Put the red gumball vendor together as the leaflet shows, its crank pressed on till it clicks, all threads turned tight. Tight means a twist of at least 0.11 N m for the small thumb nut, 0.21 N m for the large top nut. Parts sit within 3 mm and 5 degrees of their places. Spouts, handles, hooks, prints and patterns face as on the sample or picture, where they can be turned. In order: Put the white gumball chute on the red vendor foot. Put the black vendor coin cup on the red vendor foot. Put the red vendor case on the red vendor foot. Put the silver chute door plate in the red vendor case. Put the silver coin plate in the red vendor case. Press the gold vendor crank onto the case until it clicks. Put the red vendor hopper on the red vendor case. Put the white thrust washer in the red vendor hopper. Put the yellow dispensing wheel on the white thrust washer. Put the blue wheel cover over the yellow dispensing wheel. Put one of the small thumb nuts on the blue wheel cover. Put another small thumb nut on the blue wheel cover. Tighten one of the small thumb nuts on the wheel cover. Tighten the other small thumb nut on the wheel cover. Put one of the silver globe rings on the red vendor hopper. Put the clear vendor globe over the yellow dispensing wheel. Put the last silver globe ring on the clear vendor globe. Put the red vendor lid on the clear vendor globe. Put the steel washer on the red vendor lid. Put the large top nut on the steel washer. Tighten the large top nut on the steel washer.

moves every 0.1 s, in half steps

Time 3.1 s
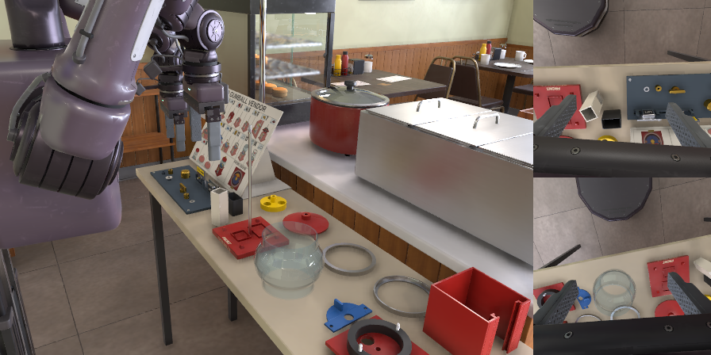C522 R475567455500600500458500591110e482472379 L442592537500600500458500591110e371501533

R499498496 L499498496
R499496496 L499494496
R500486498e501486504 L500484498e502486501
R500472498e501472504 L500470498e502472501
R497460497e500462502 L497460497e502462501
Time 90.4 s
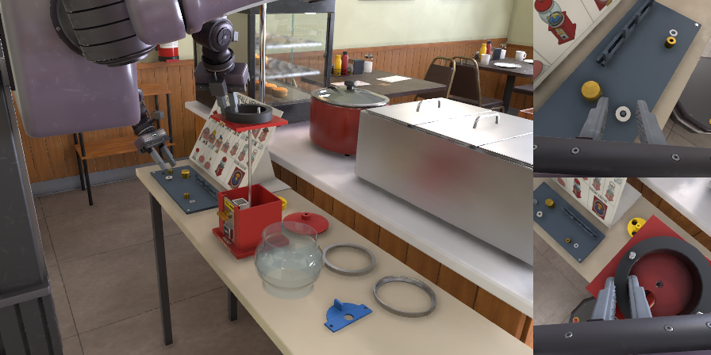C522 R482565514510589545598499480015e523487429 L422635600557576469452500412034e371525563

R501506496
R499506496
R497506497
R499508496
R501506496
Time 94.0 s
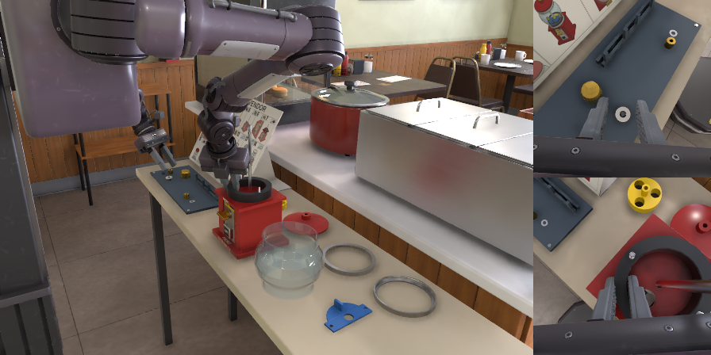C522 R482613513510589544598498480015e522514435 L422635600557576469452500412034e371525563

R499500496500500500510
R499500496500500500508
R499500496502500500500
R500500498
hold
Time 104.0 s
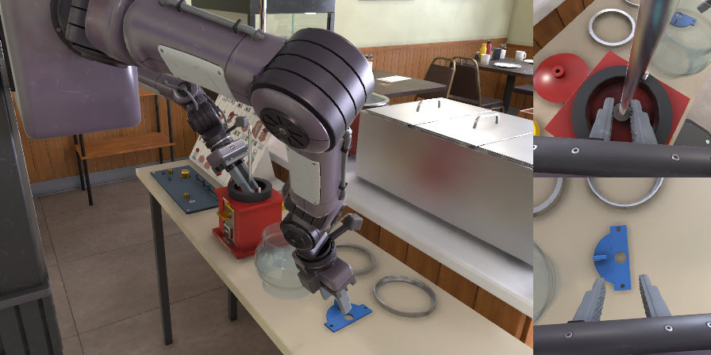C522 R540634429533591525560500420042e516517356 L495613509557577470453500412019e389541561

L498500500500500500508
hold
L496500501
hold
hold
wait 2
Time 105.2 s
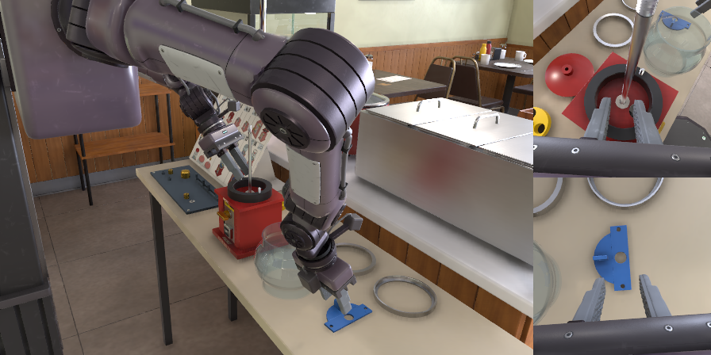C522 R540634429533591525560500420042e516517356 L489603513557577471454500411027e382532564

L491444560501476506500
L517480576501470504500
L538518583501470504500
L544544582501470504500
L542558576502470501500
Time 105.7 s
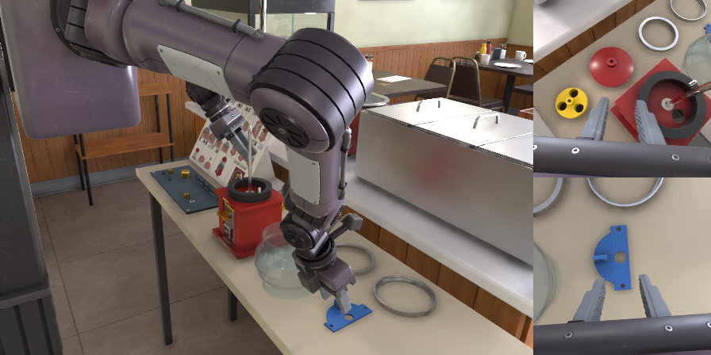C522 R540634429533591525560500420042e516517356 L495601534559580487479499402032e383530564

L538566569502470500500
L535570565501470498500
L532574562501468498500
L529578557501468498500
L526580553501470496500
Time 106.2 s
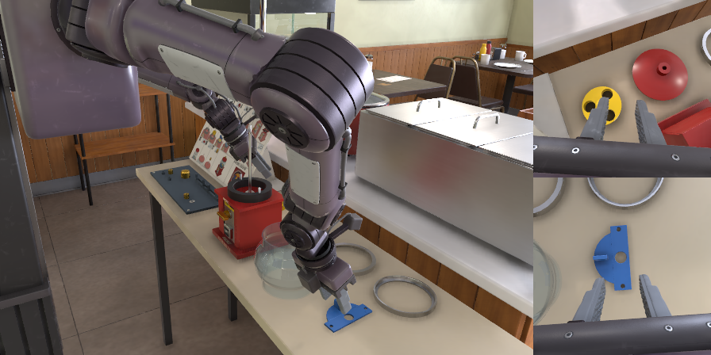C522 R540634429533591525560500420042e516517356 L505621552561579505508500400032e391542561

L522576546502474493500
L515560535503478495500
L508542523501484496500
L503520512
hold
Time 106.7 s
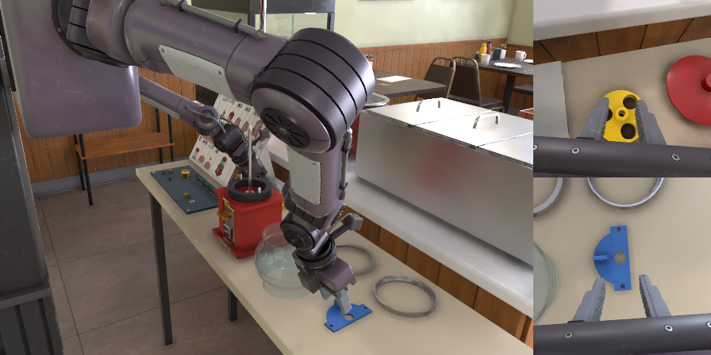C522 R540634429533591525560500420042e516517356 L510635560562577516525500403032e396549556

hold
hold
L499518496
L499534494
L499534496
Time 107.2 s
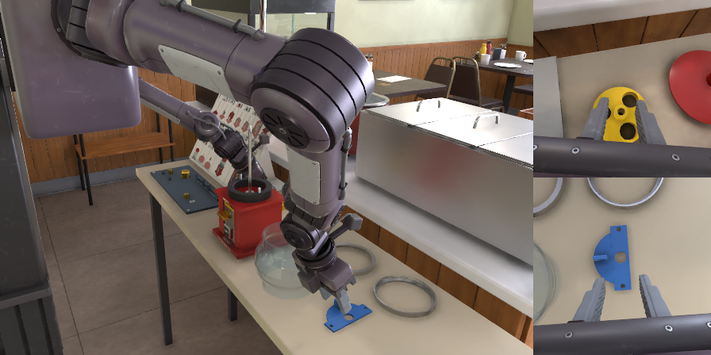C522 R540634429533591525560500420042e516517356 L510640560562577516525500403032e397551554

L498524500
L496514499500502500500
L496504499
hold
L498498499500500500468
hold
L498498500
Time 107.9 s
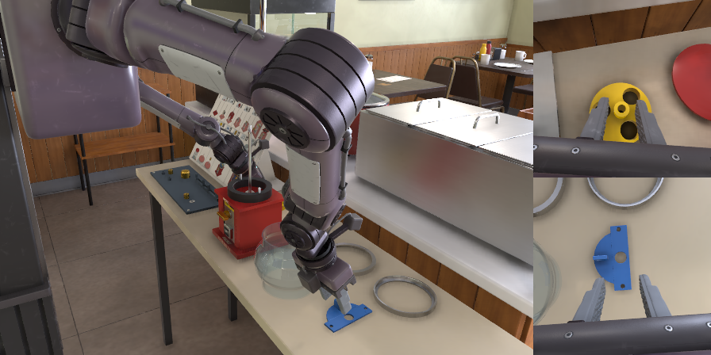C522 R540634429533591525560500420042e516517356 L510643560562577516524500403032e398552553

hold
hold
hold
hold
hold
L502474500
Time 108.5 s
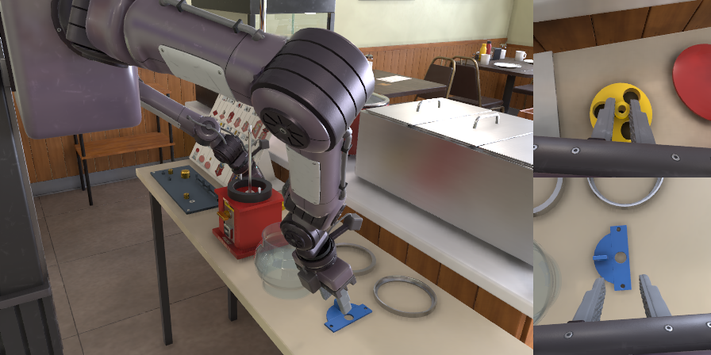C522 R540634429533591525560500420042e516517356 L510643560562577516524500403017e398552553

L506446499
L519422493500502500500
L529408482500504500500
L530400472500504500500
L525402461500504500500
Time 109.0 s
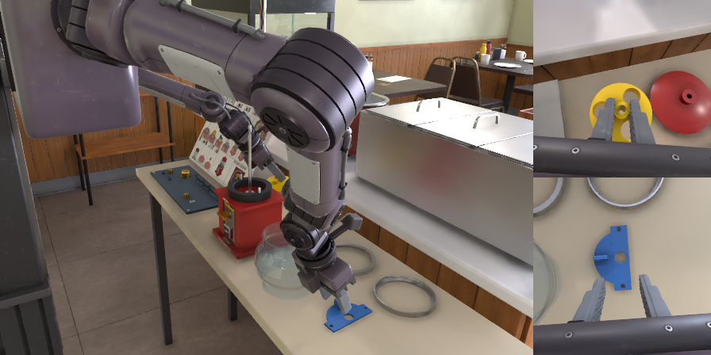C522 R540634429533591525560500420042e516517356 L515622556563577514522500402017e398546558

L517404452500504500500
L511404446500504500500
L504408441500504500500
L499410438500504500500
L494412436500504500500
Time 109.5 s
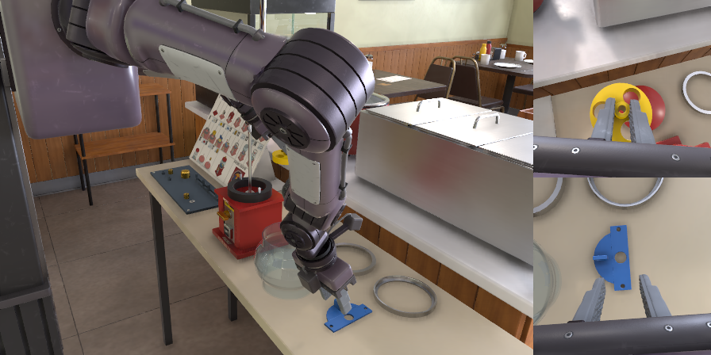C522 R540634429533591525560500420042e516517356 L518596541563577512519501402017e401543560

L489414433498504500500
L482418430498504500500
L479420427500504500500
L474422424500504500500e561472503
L470426425498504500500e567446512
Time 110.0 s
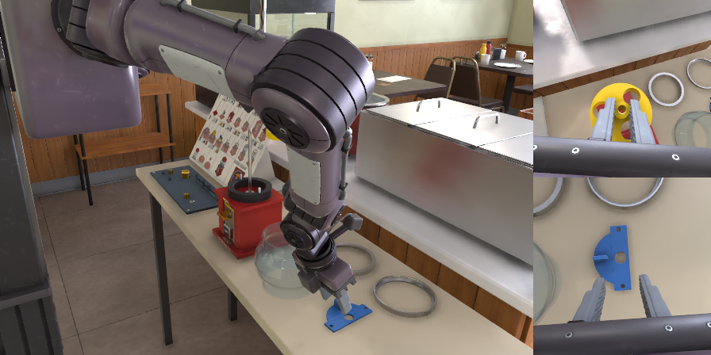C522 R540634429533591525560500420042e516516356 L514573522564576510515500401017e412539561

L468438432499504502500e565436512
L467450436500504502500e561418513
L465456435500504500500e557386512
L453462428498504500500e554370503
L450478434499504502500e547386492
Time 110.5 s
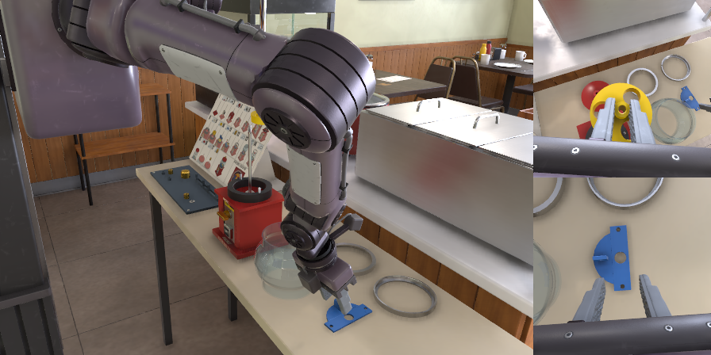C522 R540634429533591525560500420042e516516356 L504559503565576507511500401017e429512564

L462508456e531430490
L478524477e515474492
L490516492e504494499
hold
hold
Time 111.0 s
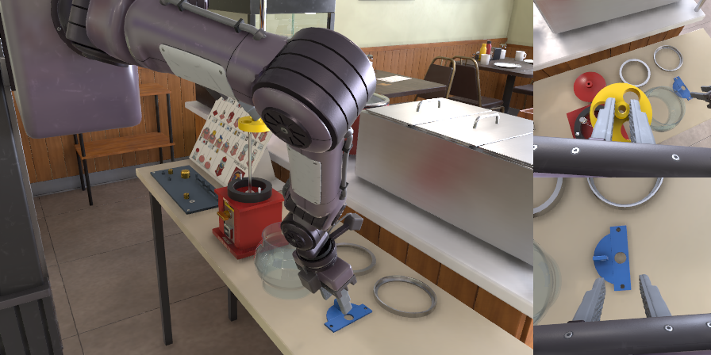C522 R540634429533591525560500420042e516516356 L499562497564577507510500401017e433503562

hold
hold
hold
hold
hold
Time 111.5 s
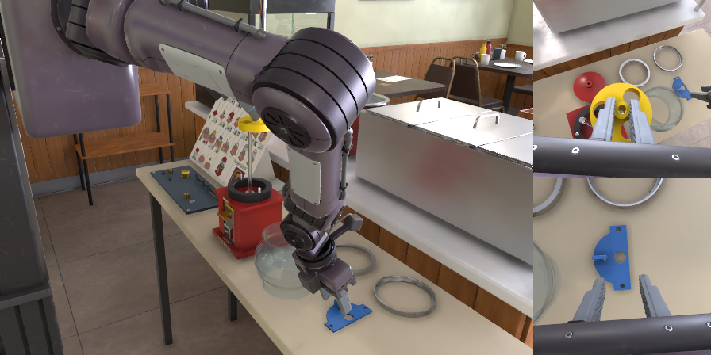C522 R540634428533591525560500420042e516516356 L499562497564577506510500400017e433503562

L492498517e476490512
L486500533e452476523
L481500546e429480529
L478500551e423498530
L482500544
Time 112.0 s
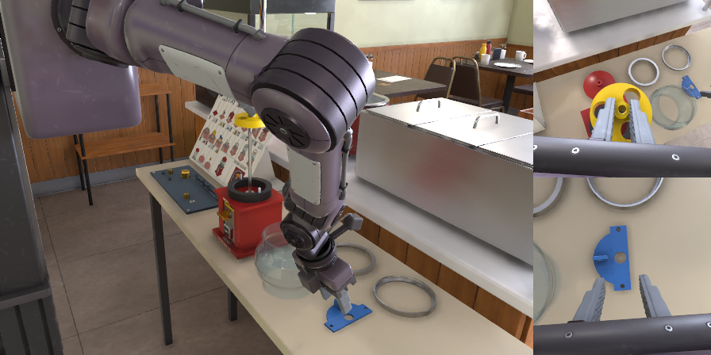C522 R540634429533591525560500420042e516516356 L496562507564577506510500401017e420499567

L487502530
L493504514
L499508502
L500508498
L498508499
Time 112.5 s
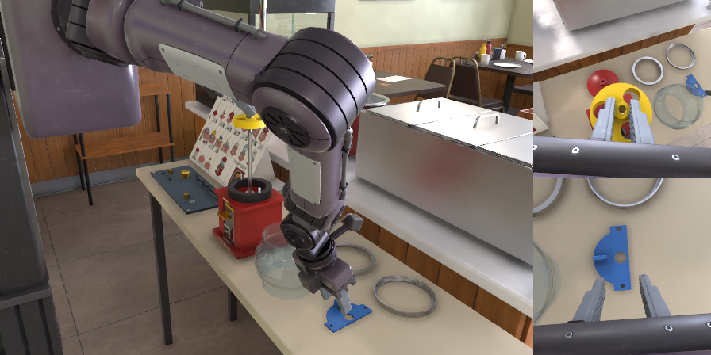C522 R540634429533591525560500420042e516516356 L495564510564577506510500400017e413502569

L496508501
L496508501
hold
hold
hold
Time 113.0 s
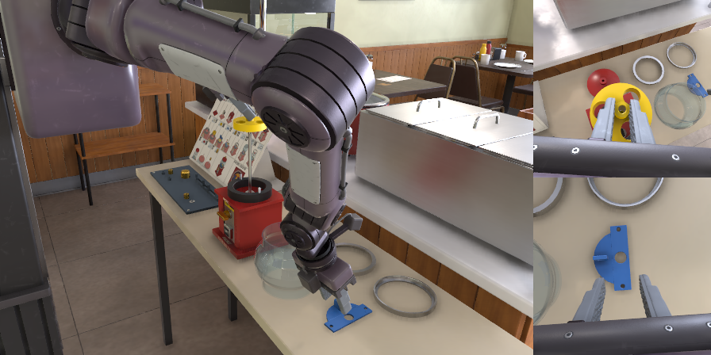C522 R540634429533591525560500420042e516516356 L495566510564577506510500401017e413503569

L498508499
L496518499
L498514500
hold
L496500499
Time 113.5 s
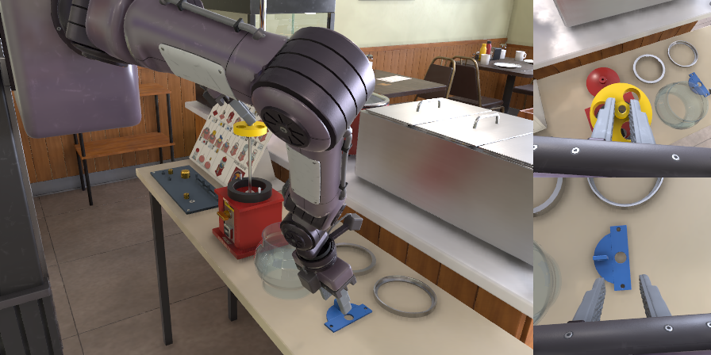C522 R540634429533591525560500420042e516516356 L495569510564577506510500401017e412504569

L494500500
L494500501
hold
L498500499
L499500496
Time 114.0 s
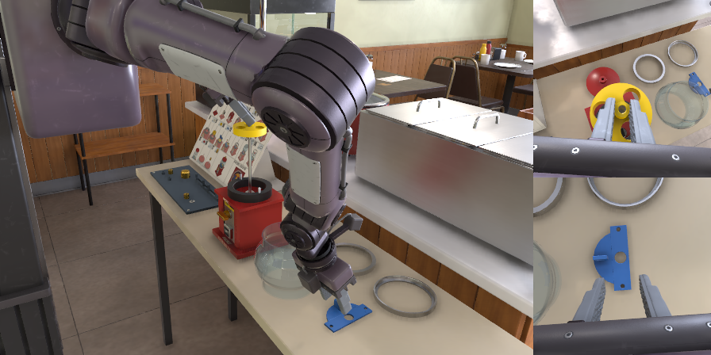C522 R540634429533591525560500420042e516516356 L495569510564577506510500401017e412505569

L498502499
L498502500
hold
hold
L496500499
hold
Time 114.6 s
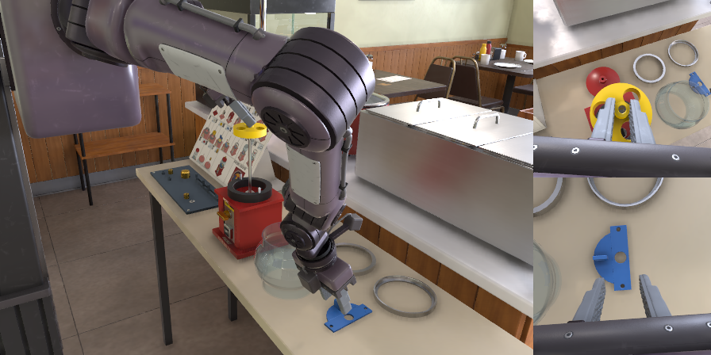C522 R540634429533591525560500420042e516516356 L495570510564577506510500400017e412505569

L498510500
L498530500
L496548501
L496558501
L498562499e490528501
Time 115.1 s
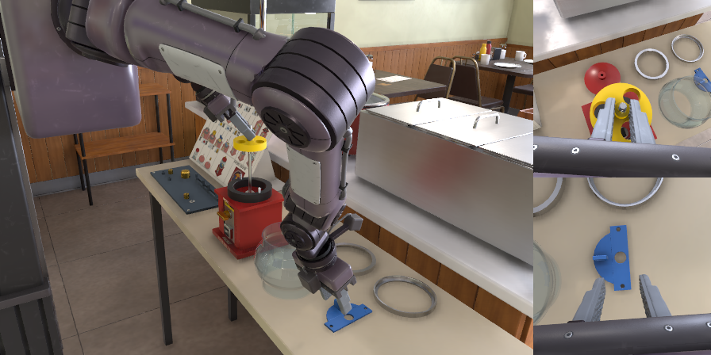C522 R540634429533591525560500420042e516516356 L495580510564577507510500401017e410511569

L498564499
L498564499
L498562499
L498560499
L498560500
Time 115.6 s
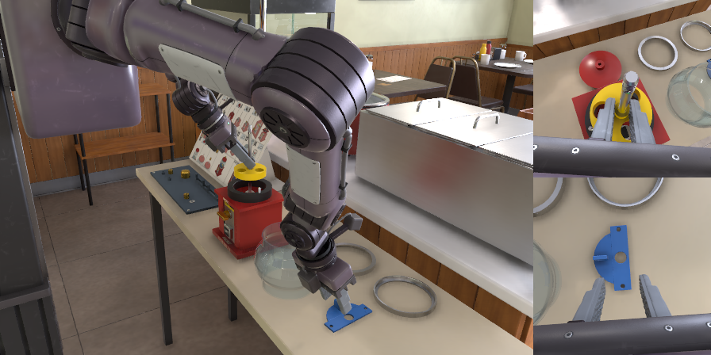C522 R540634429533591525560500420042e516516356 L495598510564577507510500401017e408519569

L498550500
L498536499
L498524499
L498518499
L498510500
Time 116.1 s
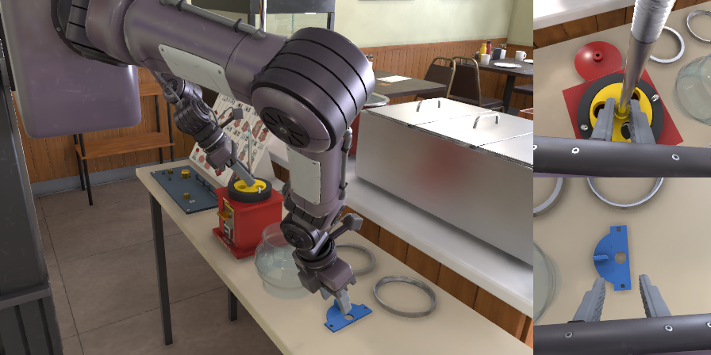C522 R540634429533591525560500420042e516516356 L495608510564577507510500400017e409523567

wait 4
L498500500
hold
hold
L498502500500500500510
L498502500500500500508
hold
hold
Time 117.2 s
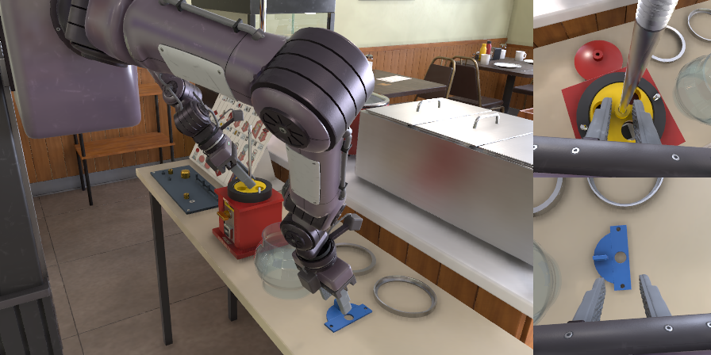C522 R540634429533591525560500420042e516516356 L495609510564577506510500400025e409523567

L498500500
hold
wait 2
R496518499
R494538500500502500500e506526517
R494548501e508534525
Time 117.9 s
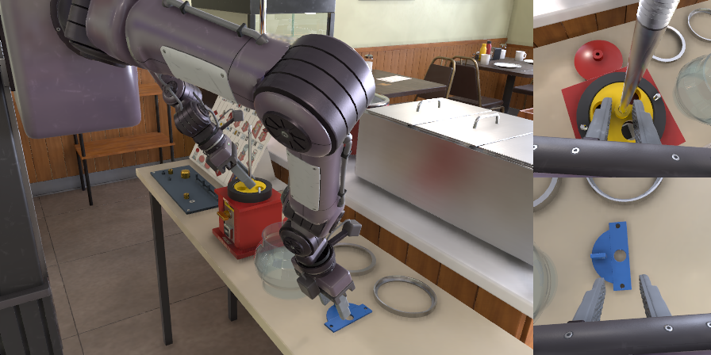C522 R540639429533591524560500420042e517519358 L495609510564577506510500400025e409523567

R496548501e509532527
R496538501
R498526499
R498512499
hold
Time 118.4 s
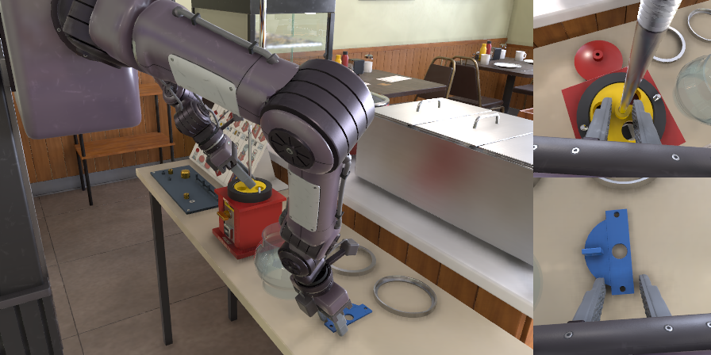C522 R540647429533591524559500420041e518524362 L495609510564577506510500400025e409523567

hold
R498502499498500500460
hold
hold
hold
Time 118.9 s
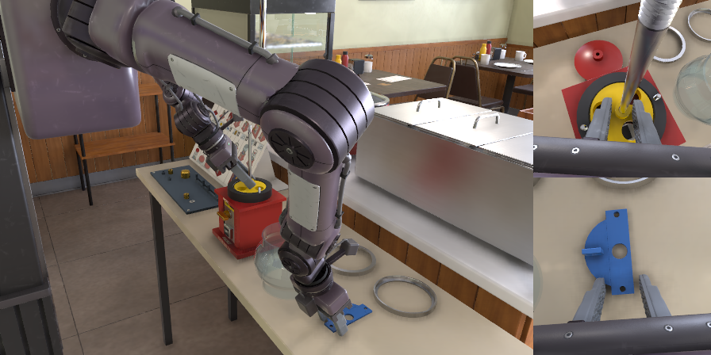C522 R539647429533591524559500420039e518524362 L495609510564577506510500400025e409523567

R498502499
hold
hold
hold
R500478498500494500500 L485484500
R498450499500488500500 L472468497e479482507
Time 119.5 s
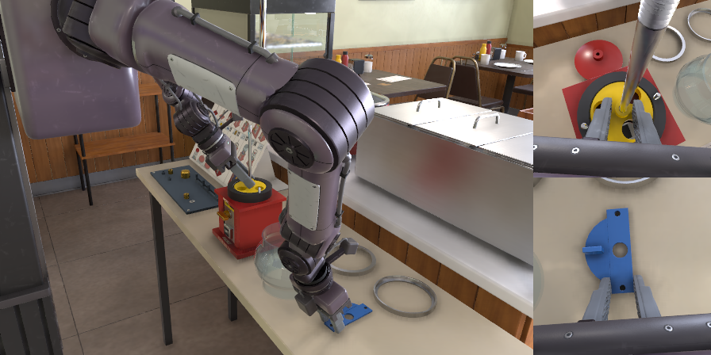C522 R540646429533591525561500421027e518523361 L494608510564577506510500400025e408523568

R496418507500478500500 L456452497500500500500e464472511
R491400515500468500500 L442448500499502504505
R485396529500464500500 L432468524500502508500
R479402540500464500500 L428500549499502513500
R474406552498464500500 L432526567500502516500
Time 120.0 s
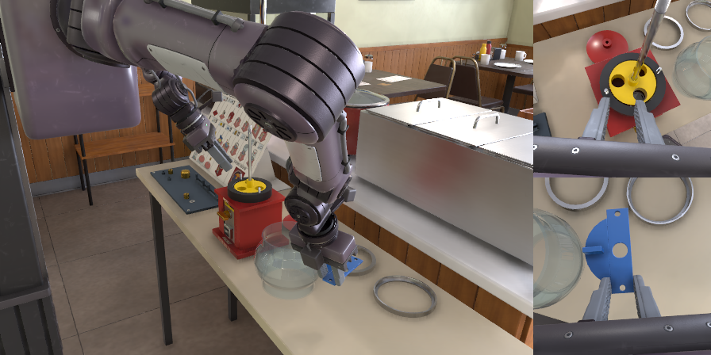C522 R537621434524591533581500441027e512512350 L479599515559580505509500400030e391515570

R471410557498464500500 L440542573500502516500
R468414560500464500500 L446550572500502515500
R464418563500464500500 L448552569498502515500
R463420565500464500500e530480538 L448552569498502517500
R462422568500464502500e535474547 L448552571500502516500
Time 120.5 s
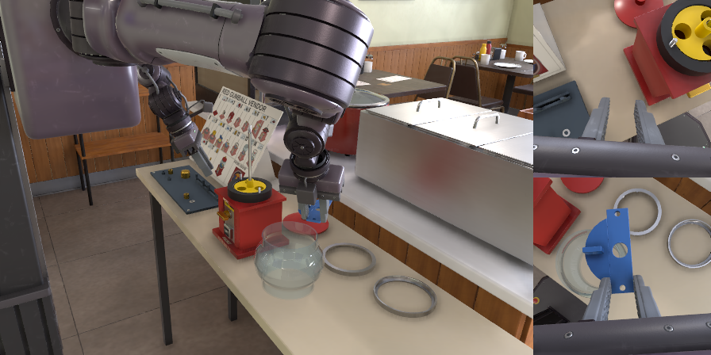C522 R528597451512591539596499472027e516507354 L464612535546589503507500400030e374511567

R460424568500464502500e536472553 L450552571500502515500
R458428571500464500500 L449554569500502515500
R458430571500464500500 L449554569500502515500
R456430571500464500500 L449550569500502515500
R455434574500464500500 L451548566500502515500
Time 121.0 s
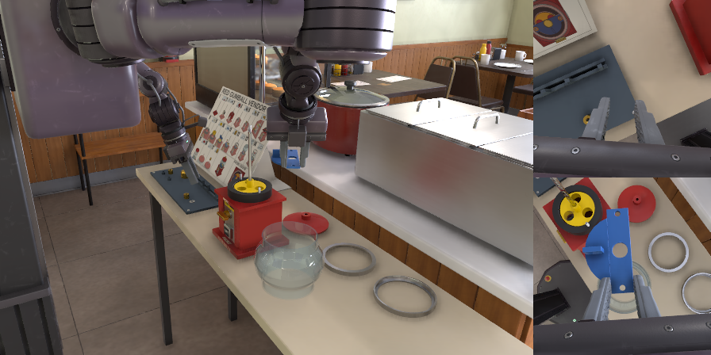C522 R517577471498592540600499507027e525499371 L450627555533594502504500400030e371511566

R451438576500464500500 L454544561500502515500
R452442578500464502500e519464590 L461532549499502513500e518502506
R452448578500464502500e511464592 L472520534500502508500e513500503
R450460579502464500500 L485508514e509498504
R451476574502466500500 Le507500502
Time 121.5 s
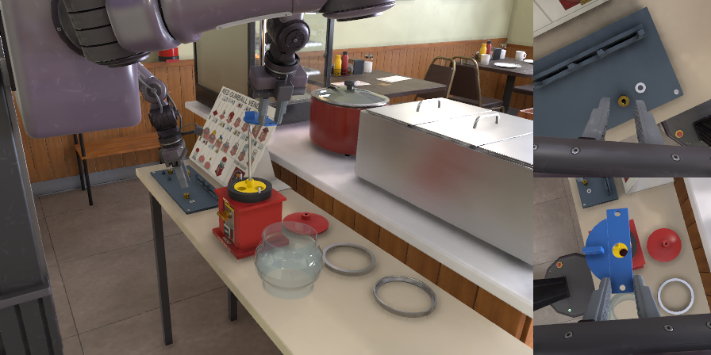C522 R504563494484592536591500541027e530490396 L441636567524597500503500400030e373512566

R464500553502476500500
R480522526500486500500 L499498496
R493520506500492502500
hold
R500500494502500500500
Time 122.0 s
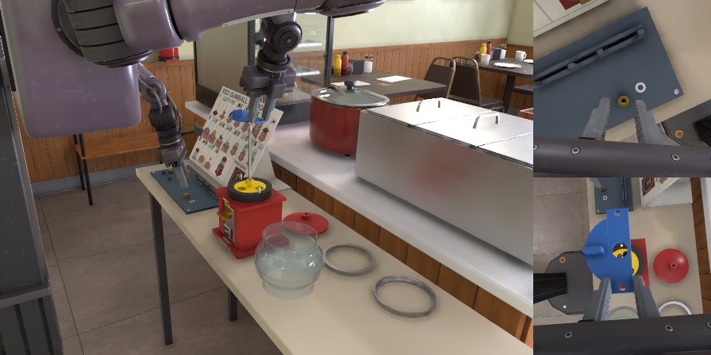C522 R499565502478592534585500553027e530490406 L441635567524597501503500400030e373511566

hold
hold
hold
R500498498
L501498496
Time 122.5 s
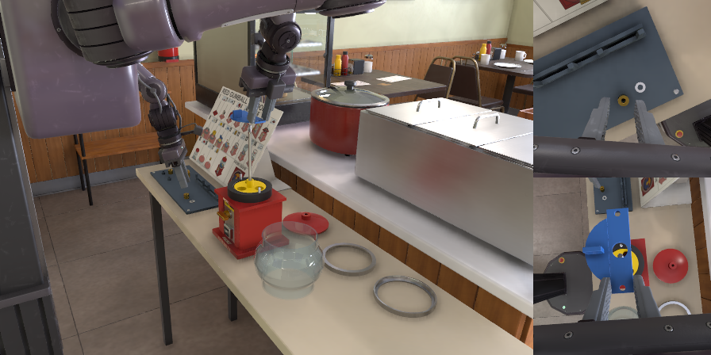C522 R499565502479592534585500553027e530490406 L441636567524597501503500400030e373511566

R500496494
hold
hold
hold
R499516496 L500498498
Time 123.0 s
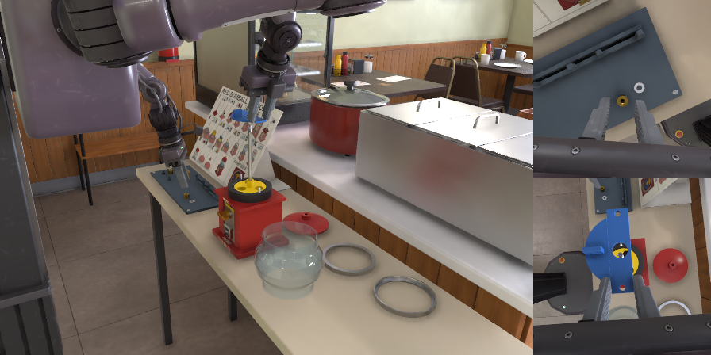C522 R499565502479591534585500553027e530490405 L441635566524597501503500400030e373512567

R500536494
R501558496
R501576496
R499586496
R501584496
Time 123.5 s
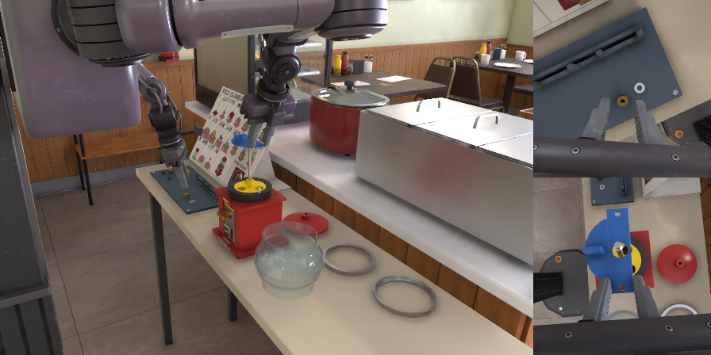C522 R499582501479592534585500553027e531499407 L441635566524597501503500400030e373512567

R499580496
R499574496
R499558496
R500538498e498514515
R499518496e499504511
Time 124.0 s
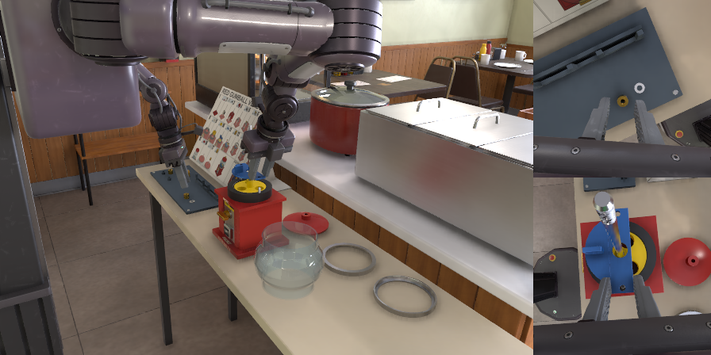C522 R499600501479592534585500553027e531508410 L441635566524597501503500400030e373511567

R499504496
hold
hold
R499510496500496500500
R499520496500494500500
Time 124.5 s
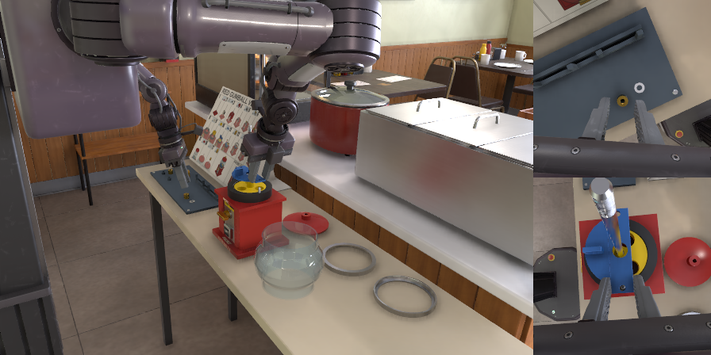C522 R499602501479592534584500554027e531509410 L441635566524597501503500400030e373512567

R497520497
R500514498
R499508496
R500506494500500498500
hold
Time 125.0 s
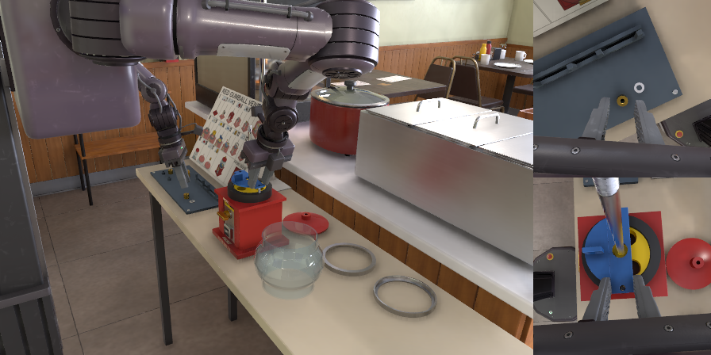C522 R499605501478591535583499555027e530510410 L441635566524597501503500400030e374512567

hold
R499496496
R499490496
R498488499
hold
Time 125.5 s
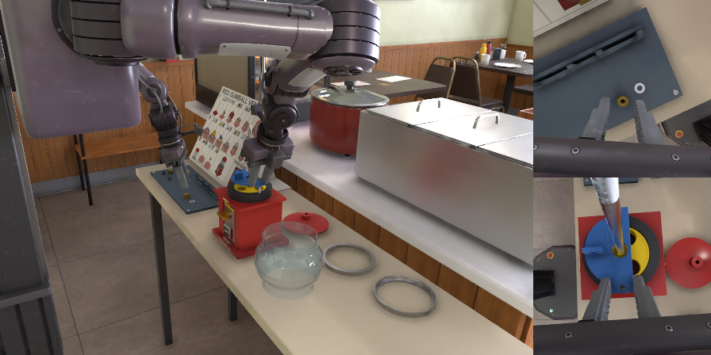C522 R499604501478592534583499555027e530509411 L441636566524597501503500400030e373512567

hold
hold
R501498496500502500500
R501498496500504500500
hold
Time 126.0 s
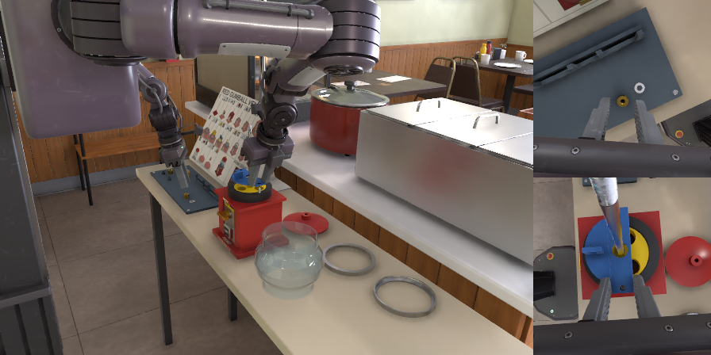C522 R499603501479592534584499554027e531509410 L441635566524597501503500400030e373512567

R500500498
R500504498
R499508496
R499508496
R500508498
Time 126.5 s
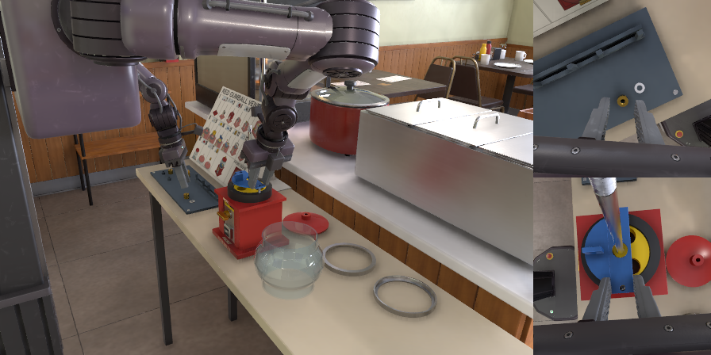C522 R499605501479592534584499554027e530510411 L441635566524597501503500400030e373512567

hold
hold
R499498496
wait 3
R500504498
R500512498
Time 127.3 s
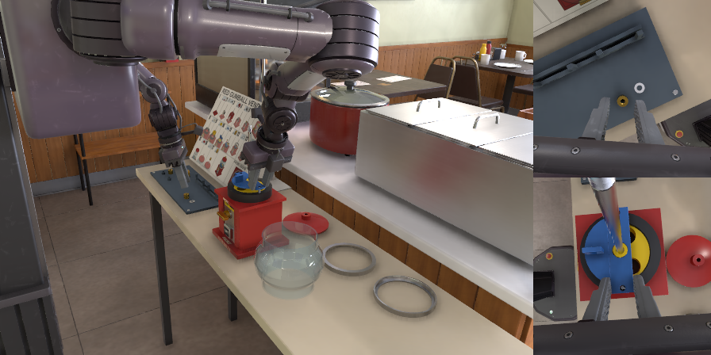C522 R499606501479592534584499554027e530511411 L441635566524597501503500400030e373512567

R499514496
R499510496
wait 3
R500500498
R500500498500500500510
hold
